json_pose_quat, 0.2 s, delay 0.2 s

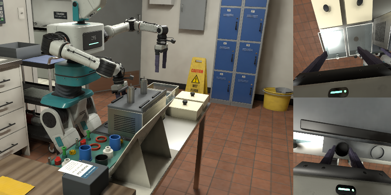R 303 74 41, 18 0 -98, -1 -100 0, 55. L 413 423 241, 0 0 -100, -2 -100 0, 128. Base. Camera 1041 -1440 687, -34 88 -32, 93 37 3
{"right": {"position": [0.303, 0.074, 0.041], "rotation": [0.001, -0.996, 0.007, -0.091], "gripper": 0.055}, "left": {"position": [0.413, 0.423, 0.241], "rotation": [0.002, -1.000, 0.011, 0.001], "gripper": 0.128}, "base": [0.000, 0.000, 0.000]}

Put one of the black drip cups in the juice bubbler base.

{"right": {"position": [0.305, 0.073, 0.034], "rotation": [0.001, -0.998, 0.007, -0.059], "gripper": 0.040}}
